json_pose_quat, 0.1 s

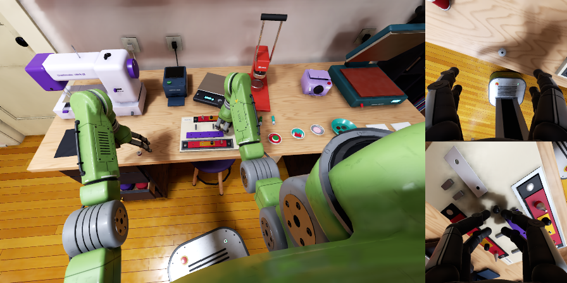R 552 -268 42, 11 9 -99, -61 79 0, 17, tips 18 -17 146, 18 16 146, -18 17 147, -18 -17 146. L 535 146 95, 0 0 -100, 0 -100 0, 126, tips 18 74 147, 18 -74 147, -18 -74 147, -18 74 147. Camera 99 -27 689, 51 -21 -84, -37 -93 0
{"right": {"position": [0.552, -0.268, 0.042], "rotation": [0.068, -0.321, 0.944, 0.024], "gripper": 0.017, "thumb": [0.018, -0.017, 0.146], "index": [0.018, 0.016, 0.146], "middle": [-0.018, 0.017, 0.147], "ring": [-0.018, -0.017, 0.146]}, "left": {"position": [0.535, 0.146, 0.095], "rotation": [0.000, -1.000, 0.000, 0.001], "gripper": 0.126, "thumb": [0.018, 0.074, 0.147], "index": [0.018, -0.074, 0.147], "middle": [-0.018, -0.074, 0.147], "ring": [-0.018, 0.074, 0.147]}}

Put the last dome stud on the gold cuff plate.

{"right": {"position": [0.552, -0.268, 0.033], "rotation": [0.068, -0.320, 0.945, 0.024], "gripper": 0.018, "index": [0.018, 0.017, 0.147], "middle": [-0.018, 0.016, 0.146]}}
